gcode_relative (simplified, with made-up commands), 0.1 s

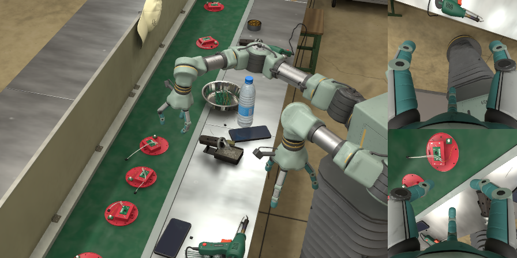R 461 -614 147, 11 -10 -99, -90 41 -14, 78, tips 0 -47 146, 41 23 146, -41 23 146. L 427 -37 309, 0 0 -100, 0 -100 0, 142, tips 0 82 147, 71 -41 147, -71 -41 147. Camera 1230 785 1402, -40 -67 -63, -86 50 2

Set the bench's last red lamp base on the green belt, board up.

G4 P0
